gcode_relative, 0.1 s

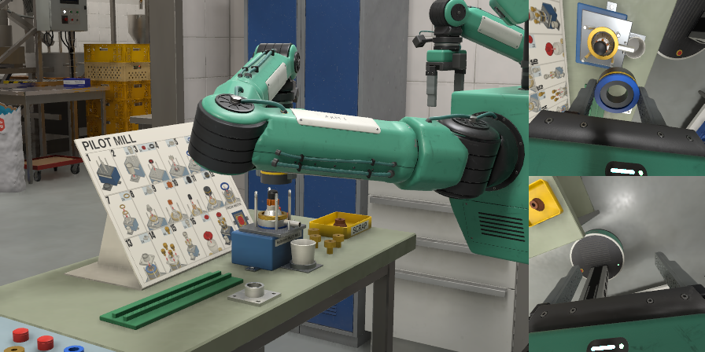R 418 -284 304, 0 0 -100, 0 -100 0, 110. L 437 299 197, -1 0 -100, -98 -20 1, 59. Camera -549 1366 440, 68 -71 -17, -72 -69 0

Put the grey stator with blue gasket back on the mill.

T1 G91 G1 X0.4 Y-0.4 Z-0.2
T2 G91 G1 X12.0 Y-10.0 Z-1.4 A-0.2 B0.0 C-0.4 S49.4
